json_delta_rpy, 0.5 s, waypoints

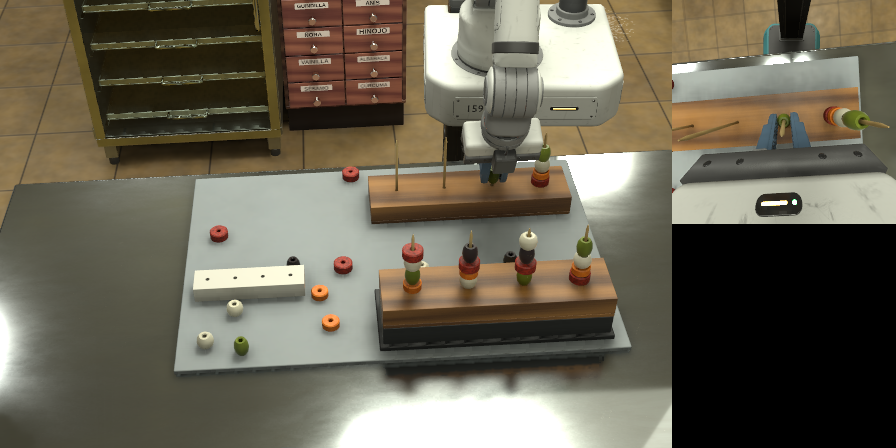R 420 -27 967, -37 -4 -93, -9 100 0, 18. Camera 1651 -162 1930, -75 -7 -65, -6 100 -4

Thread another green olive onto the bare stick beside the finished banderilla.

{"arm": {"position": {"x": -0.1, "y": -0.1, "z": -8.7}, "rotation": {"roll": 0.0, "pitch": -0.2, "yaw": 0.0}, "grip": 0.14}}
